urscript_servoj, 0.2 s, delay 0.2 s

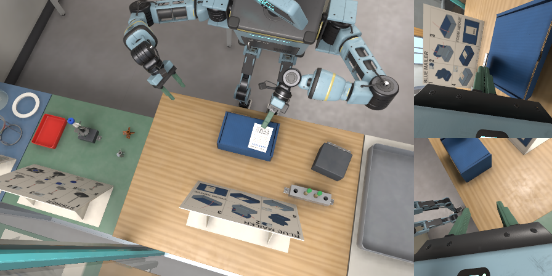R joints 103 76 -55 110 -64 80 -35, 469 -314 187, 20 58 -79, 94 -33 0, 60. L joints 128 37 -93 132 -136 77 4, 515 68 169, 78 -25 -57, -59 2 -81, 0. Torso joints 396. Base. Camera 1000 63 1337, -30 -16 -94, -29 95 -7
servoj([1.8052, 1.3217, -0.9562, 1.9146, -1.1137, 1.3976, -0.6063]) # right
rq_move(116) # right
servoj([2.2418, 0.6495, -1.6185, 2.2987, -2.3724, 1.3438, 0.0663]) # left
rq_move(255) # left
set_torso([0.396])
set_base([0.000, 0.000, 0.0000])

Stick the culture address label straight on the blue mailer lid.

servoj([1.8046, 1.3213, -0.9566, 1.9162, -1.1143, 1.3960, -0.6047]) # right
servoj([2.2115, 0.3626, -1.6318, 2.2137, -2.4745, 1.5453, 0.2378]) # left
set_base([0.000, 0.000, -0.0001])
